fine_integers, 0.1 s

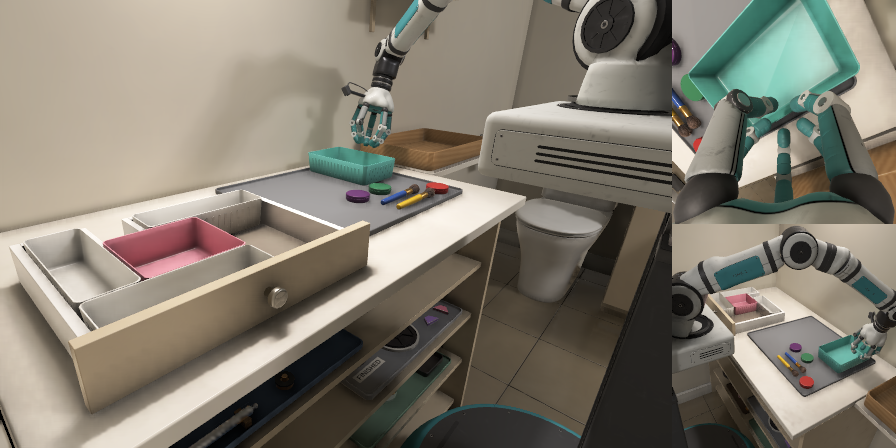R 668 -237 895, 1 33 -94, -1 -94 -33, 34, tips 0 -25 146, 24 -8 147, 15 21 147, -15 20 147, -24 -7 146. Base. Camera -16 703 1103, 59 -71 -38, -76 -65 4
66794,-23709,89504,-28083,185,-63,3415,0,-2505,14623,2412,-767,14683,1457,2050,14650,-1480,2019,14678,-2425,-721,14623,0,0,0

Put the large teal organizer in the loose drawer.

66885,-23741,89104,-28087,185,-66,3463,0,-2545,14612,2421,-778,14680,1468,2056,14647,-1459,2074,14684,-2435,-732,14620,-14,2,0
